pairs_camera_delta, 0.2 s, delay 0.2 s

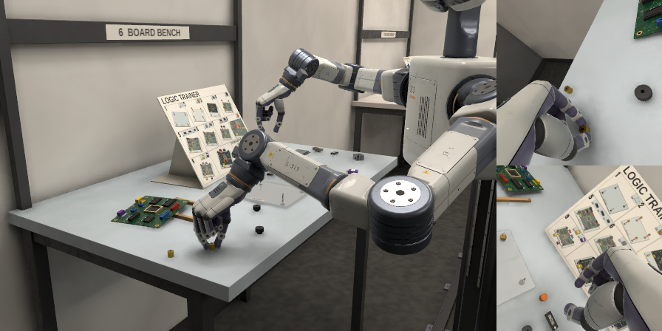R 65 -115 1426, 1 96 26, -100 1 -3, 14, tips 15 27 124, 15 67 126, 7 43 74, -10 40 66, -22 39 60. L -77 163 974, 0 96 27, 95 -9 30, 0, tips 15 -36 124, 16 -58 125, 7 -43 67, -9 -40 58, -21 -39 53. Base. Camera 433, 0 -96 -27

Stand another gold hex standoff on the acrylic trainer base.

R: position x=+0 y=+0 z=+0 grip=-1 thumb thumb_x=+0 thumb_y=+0 thumb_z=+0 index index_x=+0 index_y=+0 index_z=+0 middle middle_x=+0 middle_y=+0 middle_z=+0 ring ring_x=+0 ring_y=+0 ring_z=+0 little little_x=+0 little_y=+0 little_z=+0 | L: position x=+21 y=-61 z=+17 rotation rx=+0.1 ry=+7.7 rz=+2.2 thumb thumb_x=+1 thumb_y=-11 thumb_z=-3 index index_x=+1 index_y=+10 index_z=-4 middle middle_x=+0 middle_y=-1 middle_z=-4 ring ring_x=-1 ring_y=-2 ring_z=-2 little little_x=+0 little_y=-2 little_z=-2 | base forward=+0 left=+0 turn_left=+0.0
